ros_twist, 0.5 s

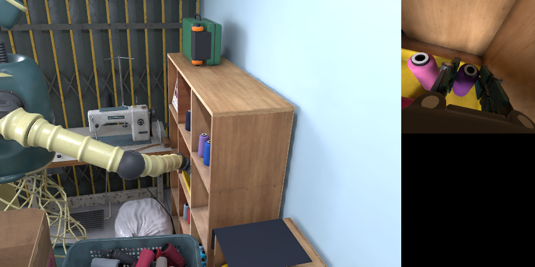R 966 42 103, 83 -1 -56, -1 -100 0, 43. Base. Camera 614 -1480 1108, 16 89 -42, 99 -17 2

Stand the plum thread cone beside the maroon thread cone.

twist: {linear: {x: -0.077, y: -0.005, z: 0.097}, angular: {x: 0.00, y: 0.00, z: 0.00}}
gripper: {position: 0.030}
cmd_vel: {linear: {x: 0.000, y: 0.000}, angular: {z: 0.000}}
